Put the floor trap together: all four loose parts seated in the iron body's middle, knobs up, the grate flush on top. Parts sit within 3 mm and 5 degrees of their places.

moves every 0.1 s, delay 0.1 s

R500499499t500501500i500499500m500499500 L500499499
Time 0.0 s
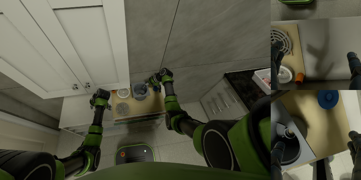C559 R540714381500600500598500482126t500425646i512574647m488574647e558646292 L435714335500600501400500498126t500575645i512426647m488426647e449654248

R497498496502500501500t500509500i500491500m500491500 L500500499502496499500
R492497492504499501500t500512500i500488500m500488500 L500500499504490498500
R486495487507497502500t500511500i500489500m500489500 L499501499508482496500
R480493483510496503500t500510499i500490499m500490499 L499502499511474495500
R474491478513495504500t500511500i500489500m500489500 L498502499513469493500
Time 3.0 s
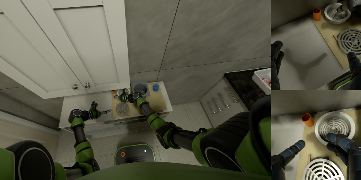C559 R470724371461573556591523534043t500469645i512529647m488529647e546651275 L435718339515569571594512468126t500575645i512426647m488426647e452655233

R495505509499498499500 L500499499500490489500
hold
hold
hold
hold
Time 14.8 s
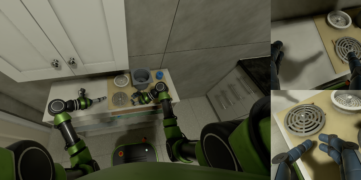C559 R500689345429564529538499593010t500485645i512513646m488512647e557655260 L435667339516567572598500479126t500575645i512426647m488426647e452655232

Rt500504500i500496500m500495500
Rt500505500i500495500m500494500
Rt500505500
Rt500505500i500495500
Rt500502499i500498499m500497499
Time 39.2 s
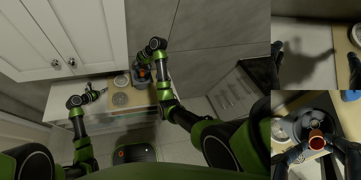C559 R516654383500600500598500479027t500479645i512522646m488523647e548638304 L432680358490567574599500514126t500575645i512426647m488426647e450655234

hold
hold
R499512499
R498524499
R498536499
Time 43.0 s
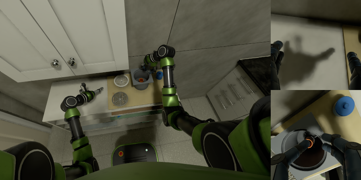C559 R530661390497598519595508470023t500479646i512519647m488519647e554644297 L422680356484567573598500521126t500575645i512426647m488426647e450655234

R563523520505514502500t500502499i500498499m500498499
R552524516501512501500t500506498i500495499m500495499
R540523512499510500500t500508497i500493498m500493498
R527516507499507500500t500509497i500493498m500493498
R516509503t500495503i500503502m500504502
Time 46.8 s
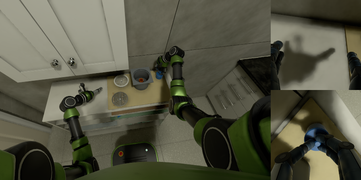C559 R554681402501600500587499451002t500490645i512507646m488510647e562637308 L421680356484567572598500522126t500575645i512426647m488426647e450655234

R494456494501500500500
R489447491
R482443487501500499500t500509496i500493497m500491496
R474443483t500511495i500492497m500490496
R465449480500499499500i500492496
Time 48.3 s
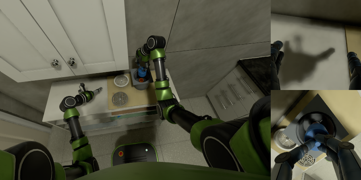C559 R515650385502600500589498454001t500490645i512507646m488510647e546638305 L421680356484567572598500522126t500575645i512426647m488426647e450655235

hold
hold
hold
R501510499
R502523499499499500500
R502536498
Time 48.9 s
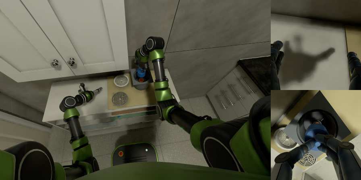C559 R514652384501600499589498455001t500490645i512507646m488510647e546639304 L421680356484567572598500522126t500575645i512426647m488426647e450655234

R502542499499500500500
R501543498
R501540499
R501535499
R501529499
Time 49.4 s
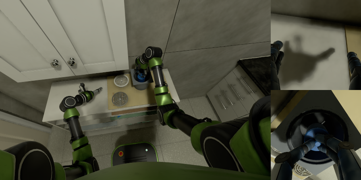C559 R514669384501600498589498455001t500490645i512507646m488510647e547642299 L421680356484567572598500522126t500575645i512426647m488426647e450655234

R501523499
R500518498
R500511499
R500505499
hold
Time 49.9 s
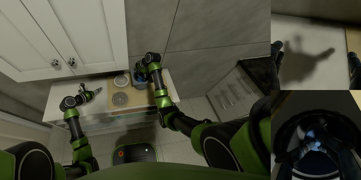C559 R514677384501600498589498455001t500490645i512507646m488510647e548644296 L421680356484567572598500522126t500575645i512426647m488426647e450655235

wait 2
Rt500506497i500497498m500494497
R500499499t500498500i500505500m500502499
Rt500492501i500510501m500507500
Rt500491501i500511501m500508500
Rt500490501i500510501m500507500
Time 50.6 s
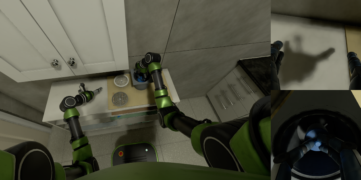C559 R514677384501600498589498455010t500486645i512512646m488514646e548644296 L421680356484567572598500522126t500575645i512426647m488426647e450655235

Ri500505500m500504500
Rt500495500i500501500m500501500
hold
Rt500502499i500498499m500498499
R501498499t500508498i500495499m500495499
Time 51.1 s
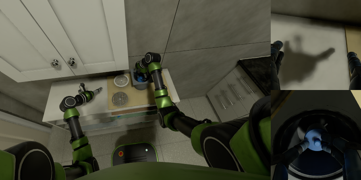C559 R514677384501600498589498455024t500478645i512519646m488518646e548644296 L421680356484567572598500522126t500575645i512426647m488426647e450655235

R501497499t500513496i500492497m500492497
R501494499t500512496i500492497m500492497
R500486499t500496502i500503501m500504501
R500476498
R498465494503499502500
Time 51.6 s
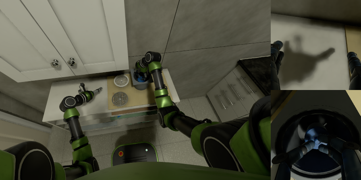C559 R514675384501600498589498455010t500487643i512513645m488513645e548644296 L421680356484567572598500522126t500575645i512426647m488426647e450655235

R495459487507497504500m500503501
R488462473515493508500
R480469459522489511500
R473480450528486513500
R468488447532484512500
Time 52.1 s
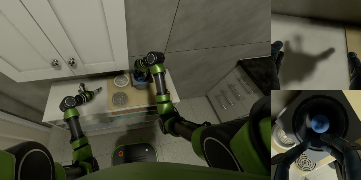C559 R510661376492598515592513463020t500481645i512517646m488518646e549647289 L421680356484567572598500522126t500575645i512426647m488426647e450655234

R464496450534482508500
R461504456534480504500
R458512467533479498500
R458520479531478492500
R459527495527477485500
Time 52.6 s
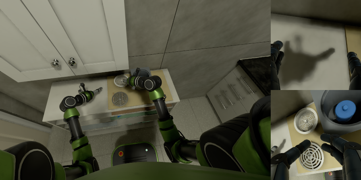C559 R494661360476581553596529500020t500481645i512518646m488518646e555655259 L421680356484567572598500522126t500575645i512426647m488426647e450655235

R462533509523477479500
R466537525518478474500
R472539535513479472500
R478536540508481472500
R483532539504484475500
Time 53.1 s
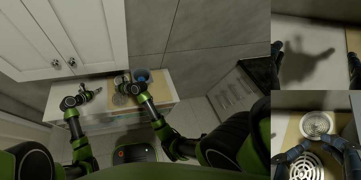C559 R480675367481571568594493533020t500481645i512518646m488518646e553654262 L421680356484567572598500522126t500575645i512426647m488426647e450655235

R488525534502487479500
R492519527501490484500
R496511517500493489500
L501499499
R500501502500499498500
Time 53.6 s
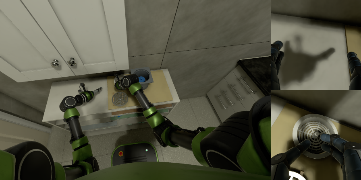C559 R476684379488573567583470547020t500481645i512518646m488518646e543650277 L421680356484567572598500522126t500575645i512426647m488426647e450655235

hold
hold
hold
R499501509499500500500
R497504519497500500500
R496508525495500499500
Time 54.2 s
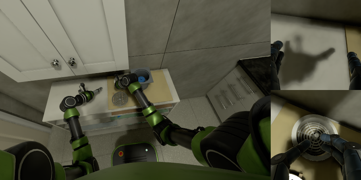C559 R475685381489574567582469548020t500481645i512518646m488518646e542650279 L421680356484567572598500522126t500575645i512426647m488426647e450655235

R497511523492500499500
R498513516491500499500
R499513508491500499500
R500509502493500499500
hold
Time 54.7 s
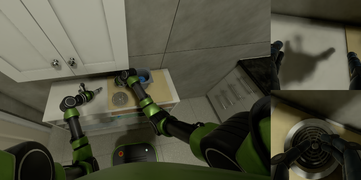C559 R474690388490581558582473551020t500481645i512518646m488518646e537645289 L421680356484567572598500522126t500575645i512426647m488426647e450655235

hold
R501500499
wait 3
Rt500504500i500497500m500497500
R501500499t500505500i500496500m500496500
Rm500496500
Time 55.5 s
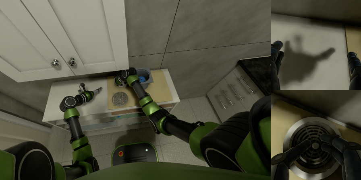C559 R474691388491582557582474551017t500483645i512517646m488517646e537644290 L421680356484567572598500522126t500575645i512426647m488426647e450655235

Rt500505500i500496500m500496500
Rt500505500i500496500m500496500
Rt500505500i500496500m500496500
Rt500499500i500496500m500500501
Ri500496501
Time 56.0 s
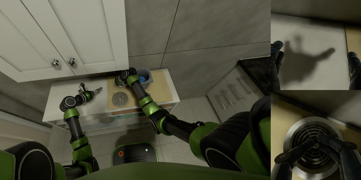C559 R474691388491582557582474551007t500488646i512511646m488513647e537644290 L421680356484567572598500522126t500575645i512426647m488426647e450655235

Ri500496500m500500499
Ri500495500m500500499
Rt500504499i500498499m500495499
Rt500509497i500496498m500492498
Rt500513494i500493496m500489496
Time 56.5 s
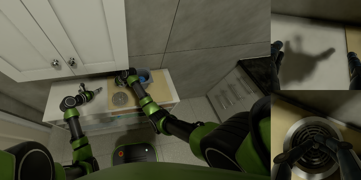C559 R474691388491582557582474551006t500487646i512506647m488513647e537644290 L421680356484567572598500522126t500575645i512426647m488426647e450655235

Rt500512494m500489495
Rt500511495m500487495
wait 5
R502499499
hold
hold
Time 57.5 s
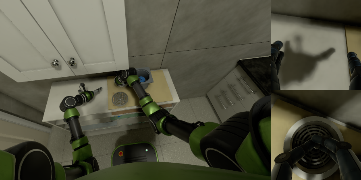C559 R474691388491582557582474551000t500491644i512501643m488513647e537644290 L421680356484567572598500522126t500575645i512426647m488426647e450655235

hold
R501493498501500501500
R501487495502500503500
R501478488506500507500t500509497
R503472479510500512500m500485494
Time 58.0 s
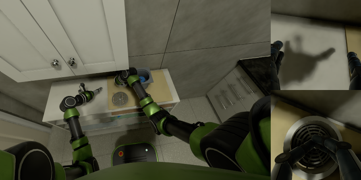C559 R474689387489581557582475551000t500491644i512501643m488513647e537645289 L421680356484567572598500522126t500575645i512426647m488426647e450655235

R505464470514500518500
R508457463516499522500
R511452460516499524500
R514450460516499525500
R519449463515499524500
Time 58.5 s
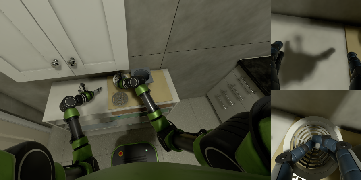C559 R476675377472566570586486548000t500491645i512501643m488513647e548652272 L421680356484567572598500522126t500575645i512426647m488426647e450655235

R525449466512500522500
R532451474508500517500
R539456483503501510500
R544468498497503499500
R547481511492504488500
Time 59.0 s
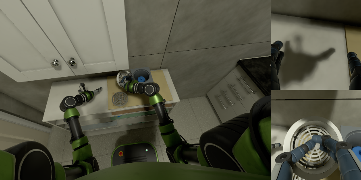C559 R487653365456546577588504548000t500491645i512501643m488513647e558655254 L421680357484567572598500522126t500575645i512426647m488426647e450655235

R545495522488505480500
R541504528485506475500
R537510531484506473500
R533513531485506472500
R529514529486505474500
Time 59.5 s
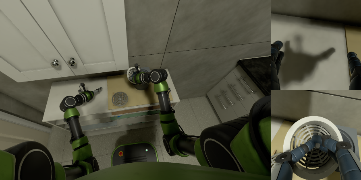C559 R504654374477568570589486543000t500491645i512501643m488513647e554654266 L421680356484567572598500522126t500575645i512426647m488426647e450655235

R524513526487505477500
R519510521489504481500
R514508516492503485500
R509505509495502490500
hold
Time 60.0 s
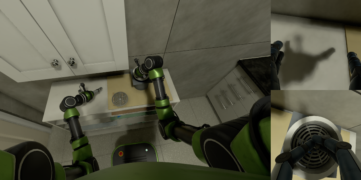C559 R513659383501580560585468542000t500491645i512501643m488513647e549649284 L421680356484567572598500522126t500575645i512426647m488426647e450655235

hold
hold
hold
R499508499
R499517499
R499523499t500508497m500484493
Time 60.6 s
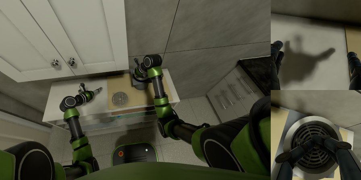C559 R514660384505581558584465542000t500491645i512501643m488513647e548648286 L421680356484567572598500522126t500575645i512426647m488426647e450655235

R500523499
R500520499
R500516499
R500510499
hold
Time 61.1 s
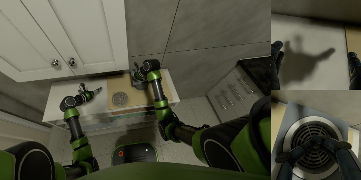C559 R514669384505581558584465542000t500490645i512501643m488512647e549650282 L421680356484567572598500522126t500575645i512426647m488426647e450655235

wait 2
Rt500506497m500488495
Rt500502499i500499500m500496499
R501498499t500499500i500501500m500501500
Rt500498500i500503500m500502500
R500497499t500497500i500504500m500503500
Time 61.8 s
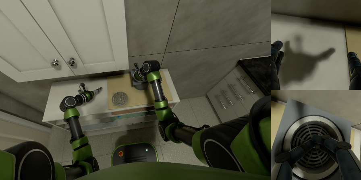C559 R514670384505581558584465542000t500490645i512501644m488513647e549650282 L421680356484567572598500522126t500575645i512426647m488426647e450655235

R500495499t500496500i500505500m500504499
R500486498500500501500t500494500i500511502m500505499
R499478494501501504500i500511502m500503499
R495473482501503511500i500510502m500500501
R490474466502505519500m500499500
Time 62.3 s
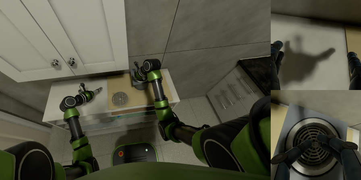C559 R513665383504581558585467541016t500483645i512512645m488519646e549650282 L421680356484567572598500522126t500575645i512426647m488426647e450655235

R481480449499509527500i500503501
R472488438496512531500
R461500435489515530500
R453512439483516525500
R447525448478516518500
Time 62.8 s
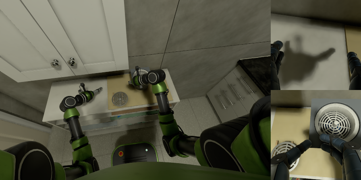C559 R503660362483582554596502528018t500482645i512516646m488517646e554654266 L421680356484567572598500522126t500575645i512426647m488426647e450655235

R445534458475516511500
R448537468474514506500
R454536477476512502500
R462530484480510499500
R471524488484507498500
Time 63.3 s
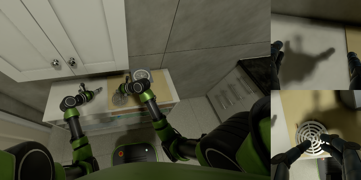C559 R482674347481594528598519503018t500482645i512516646m488517646e553654262 L421680356484567572598500522126t500575645i512426647m488426647e450655235

R482515493490505499500
hold
hold
hold
hold
R497505503493499494500
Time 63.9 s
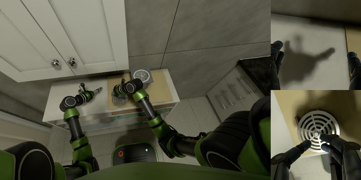C559 R476679344484597518598517495018t500482645i512516646m488517646e549654266 L421680356484567572598500522126t500575645i512426647m488426647e450655235

R494512507487499489500
R492518509485500486500
R493523508487500488500
R496522504491500492500
R498519501
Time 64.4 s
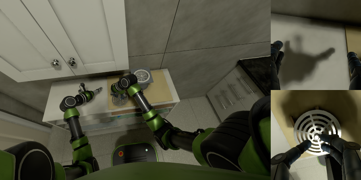C559 R474684346495600506600505495018t500482645i512516646m488517646e542651275 L421680356484567572598500522126t500575645i512426647m488426647e450655235

hold
R501506499
hold
hold
hold
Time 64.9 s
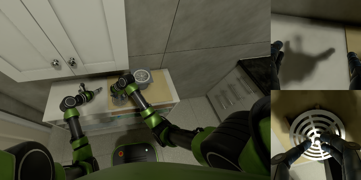C559 R474690347500600500600500494018t500482645i512516646m488517646e541650277 L421680356484567572598500522126t500575645i512426647m488426647e450655235

hold
R501500500t500504500i500496500m500496500
hold
Ri500496500m500496500
Rt500504500i500496500m500495500
Rt500504500i500496500
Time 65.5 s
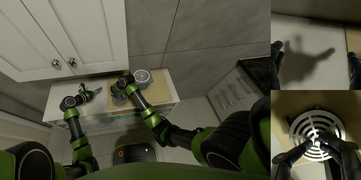C559 R474690347500600500600500494011t500486645i512513646m488514646e541650277 L421680356484567572598500522126t500575645i512426647m488426647e450655235

Ri500496500m500495500
Rt500499500i500495500m500501500
Rt500501499i500499499m500498499
Rt500506498i500496498m500495498
Rt500509496i500496497m500493497
Rt500508497
hold
